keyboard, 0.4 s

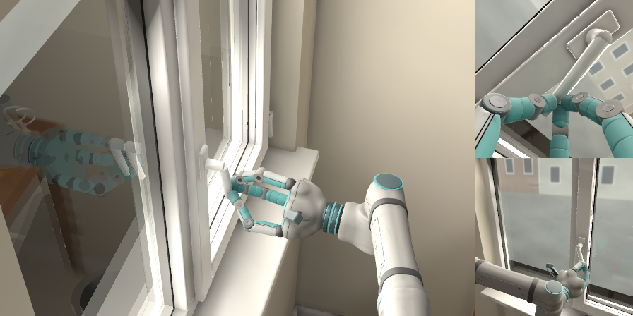R -14 1108 1053, -94 -1 33, 31 -35 88, 7, tips 0 -6 172, 7 16 179, -7 15 180. Camera 2437, 0 69 72, 100 1 0

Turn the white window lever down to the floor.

> a8 s27 k15 j5 x7 thumb 0 -9 5 index 11 8 11 middle -12 8 11
